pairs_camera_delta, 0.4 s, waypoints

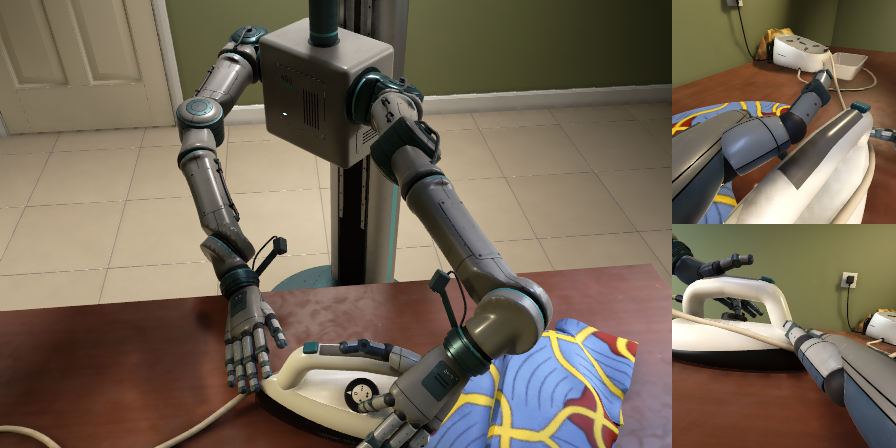R -78 217 950, 58 80 11, -16 25 -96, 26, tips 55 104 75, 27 140 93, 5 150 97, -17 142 92, -40 120 81. L 51 236 805, -51 41 76, 53 -54 65, 26, tips 105 -62 58, 20 -62 123, 4 -144 103, -16 -136 98, -37 -118 84. Camera 1539, 0 -76 -65

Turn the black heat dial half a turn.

R: position x=+4 y=+3 z=+4 rotation rx=+1.6 ry=-0.8 rz=-0.2 grip=-15 thumb thumb_x=+0 thumb_y=+0 thumb_z=+0 index index_x=-2 index_y=-10 index_z=+10 middle middle_x=+0 middle_y=-1 middle_z=+1 ring ring_x=+0 ring_y=+0 ring_z=+0 little little_x=+1 little_y=+0 little_z=+0 | L: position x=-16 y=-3 z=+7 rotation rx=+0.2 ry=+0.0 rz=-0.2 grip=+1 thumb thumb_x=-1 thumb_y=-1 thumb_z=+0 index index_x=+3 index_y=-3 index_z=+1 middle middle_x=+0 middle_y=+0 middle_z=+0 ring ring_x=+0 ring_y=+0 ring_z=+0 little little_x=+0 little_y=+0 little_z=+1
